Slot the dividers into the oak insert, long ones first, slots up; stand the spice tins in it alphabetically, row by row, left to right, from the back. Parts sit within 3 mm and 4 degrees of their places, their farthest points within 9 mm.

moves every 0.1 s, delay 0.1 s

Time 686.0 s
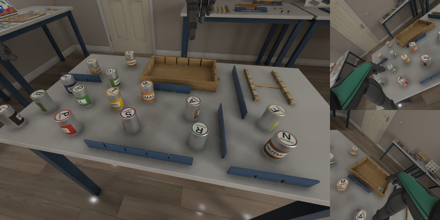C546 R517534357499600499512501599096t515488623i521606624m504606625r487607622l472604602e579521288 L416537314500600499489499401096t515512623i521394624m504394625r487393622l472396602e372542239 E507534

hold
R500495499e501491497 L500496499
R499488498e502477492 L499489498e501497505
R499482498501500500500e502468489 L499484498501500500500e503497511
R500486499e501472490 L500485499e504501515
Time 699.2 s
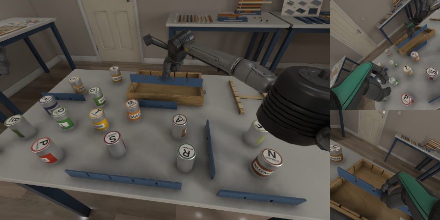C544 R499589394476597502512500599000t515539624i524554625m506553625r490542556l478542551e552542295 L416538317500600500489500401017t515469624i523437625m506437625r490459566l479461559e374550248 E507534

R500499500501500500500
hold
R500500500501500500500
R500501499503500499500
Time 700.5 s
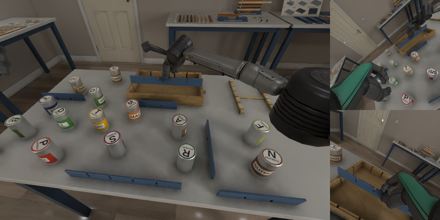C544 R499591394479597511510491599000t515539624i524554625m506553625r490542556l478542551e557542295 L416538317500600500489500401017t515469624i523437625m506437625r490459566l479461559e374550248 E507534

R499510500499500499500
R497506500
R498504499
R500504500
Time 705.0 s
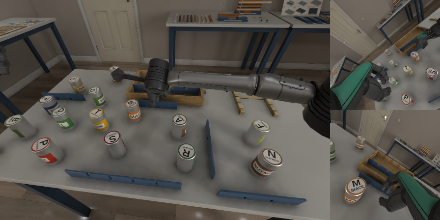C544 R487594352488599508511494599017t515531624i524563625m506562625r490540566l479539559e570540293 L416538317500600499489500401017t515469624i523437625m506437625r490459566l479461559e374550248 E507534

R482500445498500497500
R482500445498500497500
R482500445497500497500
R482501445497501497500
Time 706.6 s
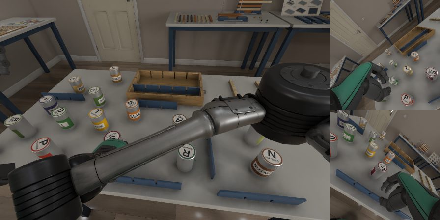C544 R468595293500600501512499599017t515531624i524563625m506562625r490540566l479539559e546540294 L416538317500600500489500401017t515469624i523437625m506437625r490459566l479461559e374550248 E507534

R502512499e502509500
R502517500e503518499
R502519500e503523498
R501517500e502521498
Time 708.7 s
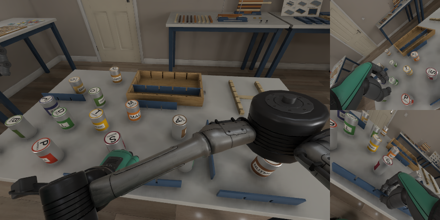C544 R469605292500600501511499599001t515537624i524553626m506554625r490540564l479539557e548551293 L416539317500600500489500401017t515469624i523437625m506437625r490459566l479461559e374550248 E507534

Ri498495498r500500497l501501498
Rl500500498
Rt501508497m499496499r500500497l500500498
R500498500t501510497i499494498l500500498
R500492500t502516494i498491497m499493497r500501497l500501498
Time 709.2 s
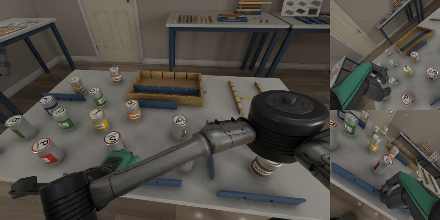C544 R469605292500600501511499599001t515537624i524553626m506554625r490540560l479540554e548551293 L416539317500600500489500401017t515469624i523437625m506437625r490459566l479461559e374550248 E507534

R501484500t502518493i498490496m499492496l500501498
R501472500t502518493i497490496r500501498
R500462500m500492496r500501498l500501499e499478503
R500456500t503518493l500501499e499461503
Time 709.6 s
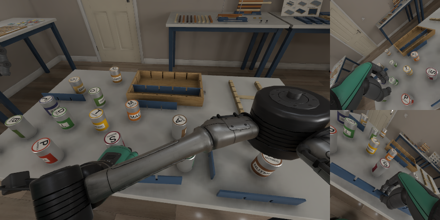C544 R469596293500600501512499599000t515538624i524552626m505553625r490541558l478541552e548546294 L416539317500600500489500401017t515469624i523437625m506437625r490459566l479461559e374550248 E507534

R500456499e499449501
R500464499r500501499e499454498
R499475499e500468497
R500487500e501483498
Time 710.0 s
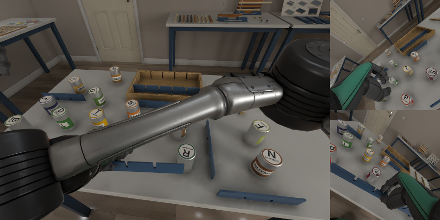C544 R469580292500600501512499599000t515538624i524552626m507553625r490542556l478542551e547528294 L416538317500600500489500401017t515469624i523437625m506437625r490459566l479461559e374550248 E507534

hold
hold
hold
hold
B505499500
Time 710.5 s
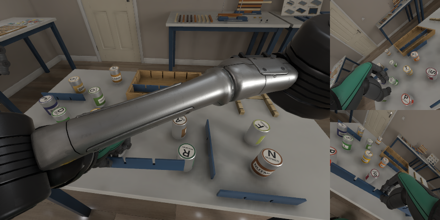C544 R469578292500600501512499599000t515538624i524552626m507553625r490543556l478542551e548526294 L416538317500600500489500401017t515469624i523437625m506437625r490459566l479461559e374550248 E507534

B513496500
B521493500
B528491499
B534490499
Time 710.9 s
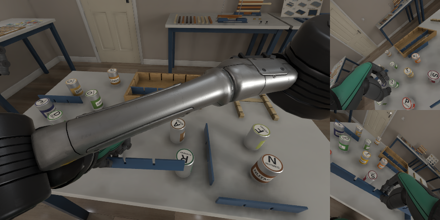C544 R469578292500600501512499599000t515538624i524552626m507553625r490543556l478542551e548526294 L416538317501600500489500401017t515469624i523437625m506437625r490459566l479461559e374550249 E507534

B537489499
B537489500
B534490500
B530492500
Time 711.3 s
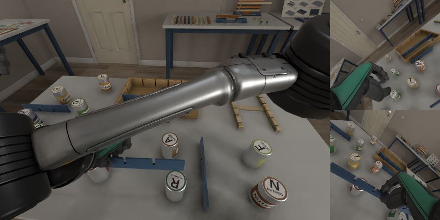C544 R469578292500600500512500599000t515538624i524552626m507553625r490543556l478542551e547526293 L416538317500600499489499401017t515469624i523437625m506437625r490459566l479461559e374550248 E507534

B523493499
B515495499
hold
hold
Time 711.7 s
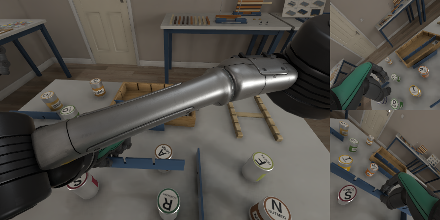C544 R469578292500600500512500599000t515538624i524552626m507553625r490543556l478542551e547526293 L416538317500600499489499401017t515469624i523437625m506437625r490459566l479461559e374550247 E507534

hold
hold
hold
hold
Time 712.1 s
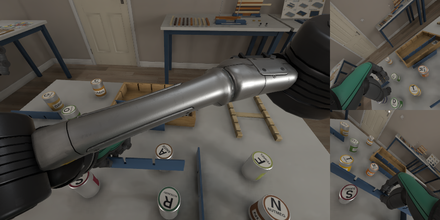C544 R469578292500600501512499599000t515538624i524552626m507553625r490543556l478542551e548526294 L416538317500600500489500401017t515469624i523437625m506437625r490459566l479461559e374550248 E507534

hold
hold
hold
hold
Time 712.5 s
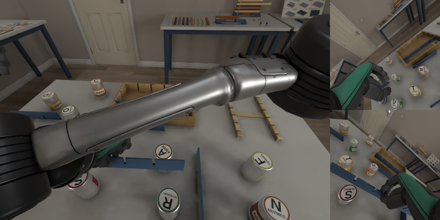C544 R469578292500600501512499599000t515538624i524552626m507553625r490543556l478542551e548526294 L416538317500600500489500401017t515469624i523437625m506437625r490459566l479461559e374550248 E507534

Rt504518493m499491495
E507506
E524520
E541534
E543537
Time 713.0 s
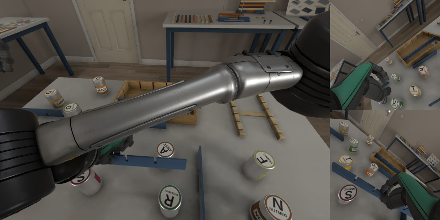C546 R472577294500600501517499599000t516538624i524552626m507553625r490543556l478542551e551525292 L420538321500600500484500401017t515469624i523437625m506437625r490459566l479461559e375549255 E510537

hold
hold
hold
hold
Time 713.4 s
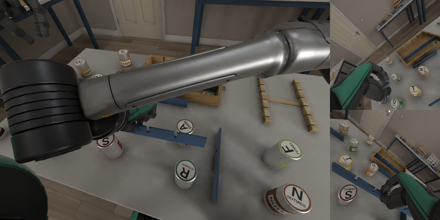C552 R480576298500600501529499596000t516538624i524552626m507553625r490543556l478542551e558524286 L432536332500600499472500404017t515469624i523437625m506437625r490459566l479461559e379548271 E517543

hold
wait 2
R504500508e505491498 L495506506
R508501519e509485496 L489514513
R513503533 L482524521500499500500
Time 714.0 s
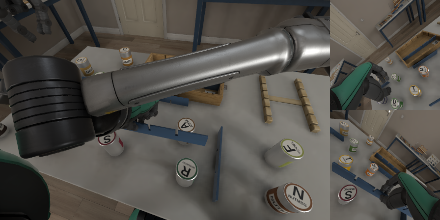C552 R481576301500600501529499596000t516538624i524552626m507553625r490543556l478542551e560521285 L431538334500600499471500404017t515469624i523437625m506437625r490459566l479461559e379550271 E517543

R517504543 L476531528
R520505549 L473535532
R521504551 L472536534500499500500
R522505550e514509499 L472536534
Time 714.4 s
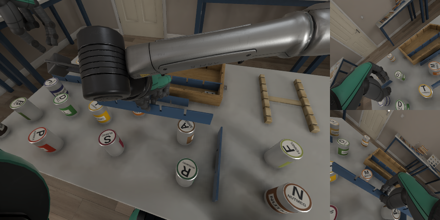C552 R489578319500600500529500596000t516538624i524552626m507553625r490543556l478542551e567522284 L421551346501600499472499404017t515469624i523437625m506437625r490459566l479461559e381559269 E517543

R521504550e512514500 L471537533501499501500
R521505551 L471536533
R521506551 L471536534501499500500
R521507551 L471536534501498500500
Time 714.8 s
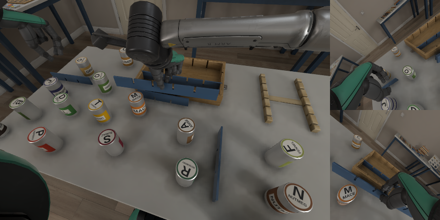C552 R498580341500600500529500596000t516538624i524552626m507553625r490543556l478542551e570526284 L409567360500600499473499404017t515469624i523437625m506437625r490459566l479461559e382561268 E517543

R521508550 L472536533
R521508550 L473535533
R521508550 L474533532502499500500e500488511
R519508549i498491496m498492496e481515505 L479526525
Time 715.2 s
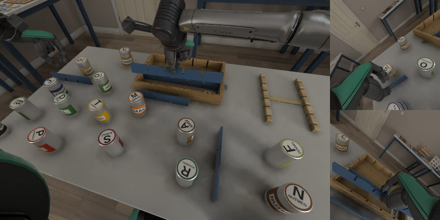C552 R507583363499600500529500596000t516538624i524552626m507553625r490543556l478542551e567529285 L397583373500600499475499403017t515469624i523437625m506437625r490459566l479461559e382558272 E517543

R518507546e478517504 L485517517501499501500
R515506536 L492507509
R510504524 L497501504
R504502512
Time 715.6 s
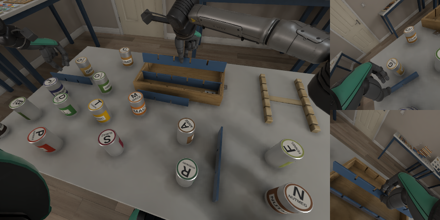C552 R514586380499600501529499596000t516538624i525552626m505553625r490543556l478542551e558535286 L391589380500600499476499403017t515469624i523437625m506437625r490459566l479461559e382556275 E517543

hold
R499499500500500500500 L500499499
hold
hold
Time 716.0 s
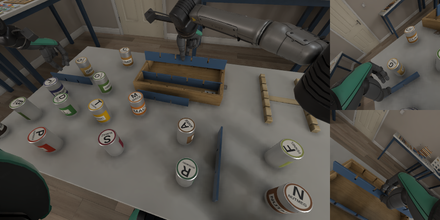C552 R515586382499600501529499596000t516538624i525552626m505553625r490543556l478542551e556535287 L391589380500600500476500403017t515469624i523437625m506437625r490459566l479461559e382556275 E517543

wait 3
Rm500493497
L500498500
hold
hold
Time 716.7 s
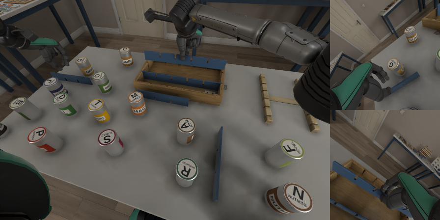C552 R514586382499600501529499596000t516538624i525552626m505553625r490543556l478542551e556535287 L391589380500600500476500403017t515469624i523437625m506437625r490459566l479461559e382556275 E517543

hold
R500502500502501499500
R499504500504502498500
R499505500504503497500
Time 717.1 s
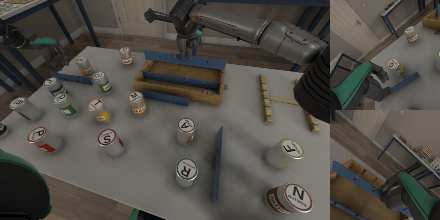C552 R514587382500600503530497595000t516538624i525552626m505553625r490543556l478542551e557535287 L391589380500600500476500403017t515469624i523437625m506437625r490459566l479461559e382556275 E517543

R500504500504503497500
R500502500
R500500500501500499500
Re500504500 L501500499
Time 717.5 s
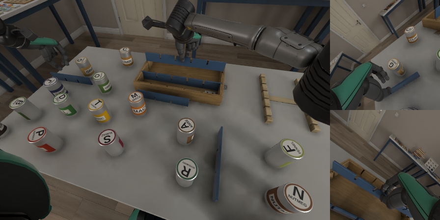C552 R515588383504600507533492594000t516538624i525552626m505553625r490543556l478542551e556536287 L391589380500600500476500403017t515469624i523437625m506437625r490459566l479461559e382556275 E517543

hold
R501500500
R501500500
R501504499 L500499500
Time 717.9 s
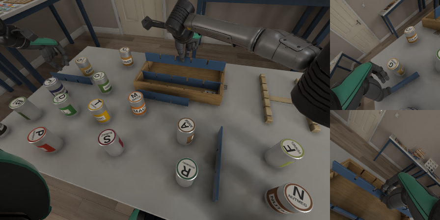C552 R514588383504600507532492594000t516538624i525552626m505553625r490543556l478542551e556537287 L391589380500600500476500403017t515469624i523437625m506437625r490459566l479461559e382556275 E517543

R501509499
R500509500
R498506501t502518493i497490496m500492496
R499504500
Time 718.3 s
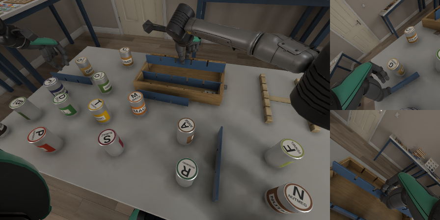C552 R514591383504600507532492594000t516538624i525552626m505553625r490543556l478542551e556538287 L391589380500600500476500403017t515469624i523437625m506437625r490459566l479461559e382556275 E517543

hold
R501503500
hold
hold
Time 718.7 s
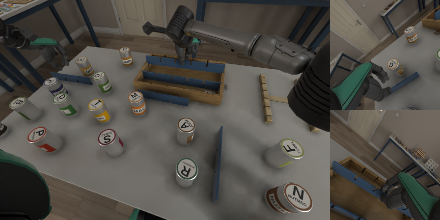C552 R514592383504600508532492594000t515538624i525552626m505553625r490543556l478542551e556538287 L391589380500600500476500403017t515469624i523437625m506437625r490459566l479461559e382556275 E517543

R500501500
Rt503521492i496488495m500490495 L500501500
R499502500t504526489i495486494m500488494 L500508499
R498503500501500501500t504527488i495485494m499488493 L501516498
R498505500 L501523499
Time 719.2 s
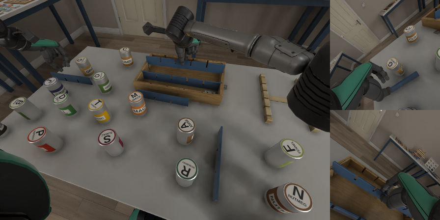C552 R514592383504600508532491594000t515539624i523552626m506553625r490543556l478542551e556539287 L392593379500600500476500403017t515469624i523437625m506437625r490459566l479461559e383558274 E517543

R499507500i497485493 L500526500
R502508500e502509499 L500524500
R504508499e505511499 L500517500
R503510499 L500509500
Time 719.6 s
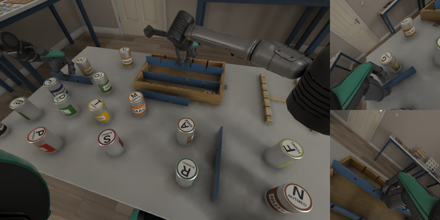C552 R515595383503600508532491594000t516538624i526551625m502552625r490543556l478542551e557541287 L392602379500600500476500403017t515469624i523437625m506437625r490459566l479461559e384562273 E517543

R501512499
R499511500
R498509500
R499509500
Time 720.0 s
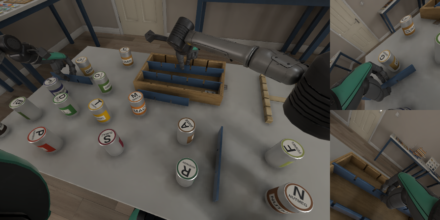C552 R515598383503600508532491594000t516538624i526551625m502552624r490543556l478542551e556543286 L392603379500600500476500403017t515469624i523437625m506437625r490459566l479461559e384562273 E517543

R499510500t502527488i493485493m503488494
R499508500
hold
R499504500500500500500m498490495
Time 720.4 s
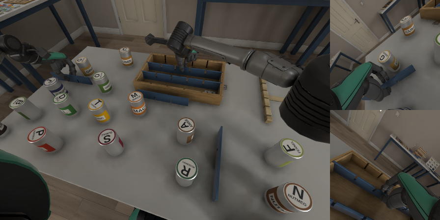C552 R514600383503600509532491594000t516538624i525552625m508552625r490543556l478542551e556544287 L392602379500600500476500403017t515469624i523437625m506437625r490459566l479461559e384562273 E517543

hold
hold
R500504500t504527488m500488494
L500500501
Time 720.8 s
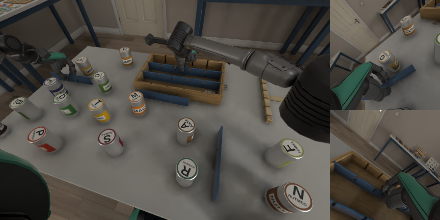C552 R514600383503600509533491594000t515538624i525552626m505553625r490543556l478542551e556544287 L392603379500600500476500403017t515469624i523437625m506437625r490459566l479461559e384562273 E517543

L500501502
hold
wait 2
Rt502514495i497492497m499494497 Lt500495500i500504501m500505500
Rt499500500i500499500m500499500
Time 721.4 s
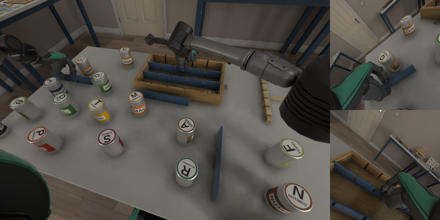C552 R514600383503600509533491594000t515538624i525552626m506553625r490543556l478542551e556544287 L392603380500600500476500403017t515469624i523437625m506437625r490459566l479461559e384562274 E517543

Rt500499500i500501500m500501500 Lt500495500i500505500m500506500
Rt500499500i500502500m500502500 Lt500495500i500507500m500506500
Rt500499500i500502500m500502500 Lt500495500i500506500m500505500
Rt500498500i500503500m500503500 Lt500495500i500507500m500506500
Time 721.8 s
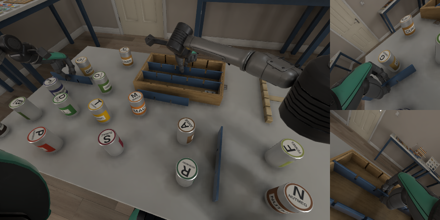C552 R514601383503600508532491594004t515535624i525554626m506555625r490543556l478542551e556544286 L392603379500600500476500403004t515463625i524444626m506444626r490459566l479461559e384562273 E517543

Rt500493500i500510500m500508500r500500503l501498502 Lt500497499i500502499m500502499
R500500500i499508500r500499504l501497503 Lt500492497i499503498m500503498r500500498l500499498
Rt500497500r500498507l500498505 Lt501490496i499504497m500503497r500500497l501500497
Rt500501500 Lt501488496m500506497l501499497
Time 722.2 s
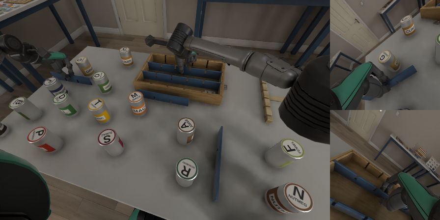C552 R514601383503600509532491594018t515529624i524562626m506562625r490542559l479539554e556544286 L392603379500600500476500403001t515463625i523448626m506446626r490459565l479461558e384562273 E517543

Rr499500503l500500502 Lt502487497i499505498m500507498r500500497l501499497
Rr500500502l501500502 Lt501489497i499506498m499507498r500500497
Rr500500502
Lm499507497r500500497l500500498
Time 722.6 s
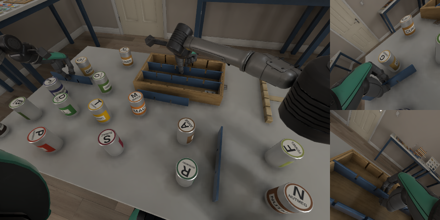C552 R514601383503600509532491594017t515531624i524563626m506563625r490541564l479539557e556544286 L392603379500600500476500403000t515462625i524446626m506446626r490459561l479460555e384562273 E517543

Rr500500502l500500502
hold
Lt501488496r499499498l500499498
L500499499
hold
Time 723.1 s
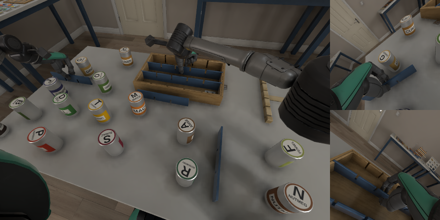C552 R514601383503600509532491594017t515531624i524563626m506563625r490541566l479539559e556544286 L392603379500600500476500403000t515462625i524447626m506446626r490459558l479459552e384562273 E517543

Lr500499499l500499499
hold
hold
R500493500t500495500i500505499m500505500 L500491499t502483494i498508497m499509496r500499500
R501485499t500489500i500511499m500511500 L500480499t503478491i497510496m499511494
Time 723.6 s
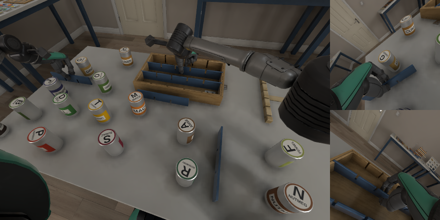C552 R514600383503600508532491594019t515530624i524563626m506564625r490541566l479539559e556544286 L392602379500600500476500403000t515462625i524447626m506446626r490458557l478458551e384561273 E517543

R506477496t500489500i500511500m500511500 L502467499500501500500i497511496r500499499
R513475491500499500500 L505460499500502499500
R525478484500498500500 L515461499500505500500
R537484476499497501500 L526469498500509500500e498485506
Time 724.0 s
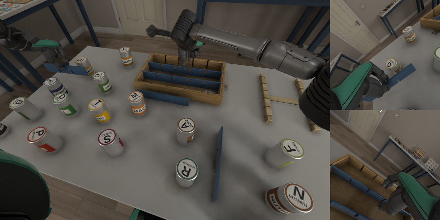C552 R520591379503600509531490595040t515520624i524574626m506575625r490541566l479539559e567539285 L394587379500600500472500404000t516461625i524446626m506447626r490457556l478458551e383556275 E517543

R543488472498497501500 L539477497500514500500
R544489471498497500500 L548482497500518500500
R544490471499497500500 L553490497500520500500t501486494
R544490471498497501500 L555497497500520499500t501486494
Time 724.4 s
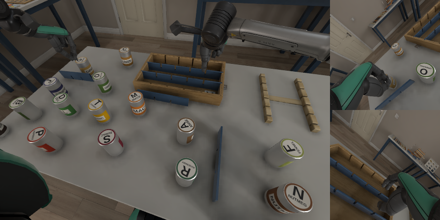C552 R538587367502600508527492596040t515519624i524574626m506575625r490541566l479539559e590536277 L413579378499600500450500413000t516455623i524449626m506451624r490457556l478458551e384553279 E517543

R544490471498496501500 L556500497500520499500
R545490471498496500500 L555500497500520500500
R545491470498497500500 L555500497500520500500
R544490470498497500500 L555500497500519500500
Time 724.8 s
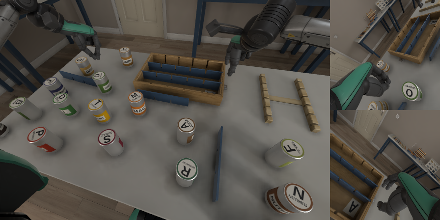C552 R556582354501600506522494597040t515519624i524574626m506575625r490541566l479539559e607534262 L437579377500600500427500432000t516455623i524449626m506451624r490457556l478458551e392559288 E517543

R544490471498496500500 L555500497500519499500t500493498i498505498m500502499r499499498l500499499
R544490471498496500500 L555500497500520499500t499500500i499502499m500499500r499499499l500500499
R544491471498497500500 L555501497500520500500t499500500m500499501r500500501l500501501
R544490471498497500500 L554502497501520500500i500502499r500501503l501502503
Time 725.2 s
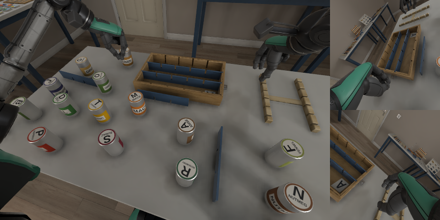C552 R575578342501600504517496598040t515519624i524574626m506575625r490541566l479539559e619534244 L461580375500600500410500456000t516457624i523448626m506450624r490457555l478458550e405564299 E517543

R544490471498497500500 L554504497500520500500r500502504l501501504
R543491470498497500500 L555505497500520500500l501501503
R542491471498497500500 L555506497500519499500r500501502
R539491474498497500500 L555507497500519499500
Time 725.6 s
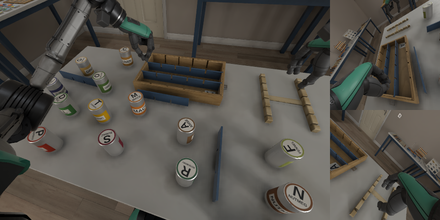C552 R593574329500600502513498599040t515519624i524574626m506575625r490541566l479539559e625534226 L484582374500600500401500484000t516457624i524448625m506449625r490459560l479460554e420565308 E517543

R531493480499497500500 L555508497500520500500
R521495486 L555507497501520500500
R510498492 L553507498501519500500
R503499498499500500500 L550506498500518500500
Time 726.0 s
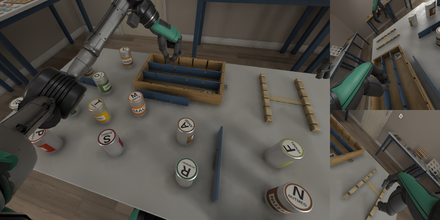C552 R603572323500600501510499599040t515519624i524574626m506575625r490541566l479539559e626534217 L507585373500600500401500514000t516457624i524448625m506449625r490459560l479460554e440561314 E517543

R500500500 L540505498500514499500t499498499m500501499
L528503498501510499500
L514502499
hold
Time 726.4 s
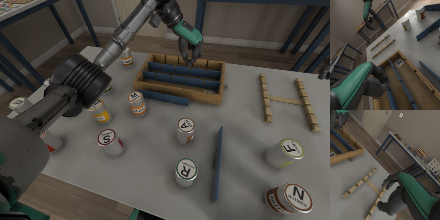C552 R603572323500600501510499600040t515519624i524574626m506575625r490541566l479539559e626534217 L520587372500600500404500529000t515457623i524448625m506450624r490459560l479460554e453557316 E517543

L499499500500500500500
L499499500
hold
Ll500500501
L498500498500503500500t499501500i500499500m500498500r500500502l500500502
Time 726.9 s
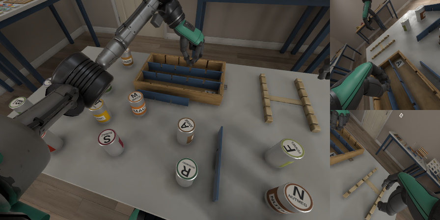C552 R603572323500600500510500600040t515519624i524574626m506575625r490541566l479539559e626534217 L520587372500600500404500529000t515457623i524448625m506450624r490459560l479460554e453557316 E517543

L495501495500507501500t499507501i501493501m500492501r500500503l501501503
L492501492501513502500t499511501i500491500m500488501r500500504l501501503
L490501489502517503500t500510501i499491500r500500502l501501503
L489501487502519503500r500500502l500500502
